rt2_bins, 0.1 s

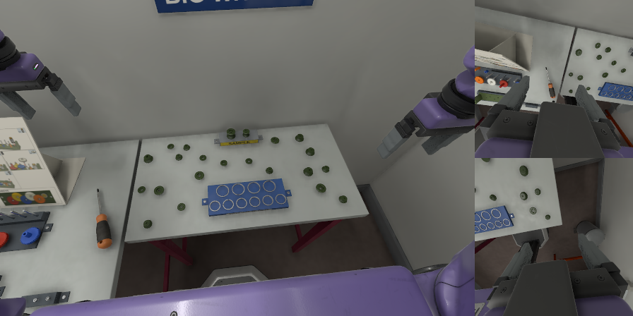R 347 -398 271, 0 0 -100, 0 -100 0, 94. L 521 386 292, 0 0 -100, 0 -100 0, 94. Base. Head -6 57. Camera 120 -7 636, 55 -6 -83, -10 -99 0

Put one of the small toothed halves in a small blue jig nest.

0 128 131 112 128 128 128 0 128 128 128 128 128 128 0 128 128 128 128 128
